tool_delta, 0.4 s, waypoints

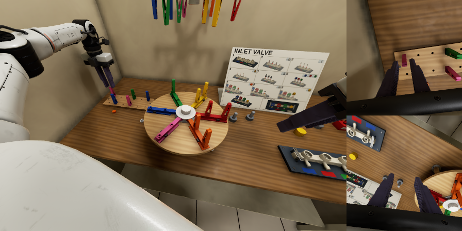R 292 210 175, 8 93 36, -99 12 -10, 50. L -363 352 583, 0 100 0, 98 0 -18, 27. Base. Head 28 46. Camera 444, 0 72 70, 100 0 0

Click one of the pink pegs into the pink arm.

R500500500 L498501535500500500500
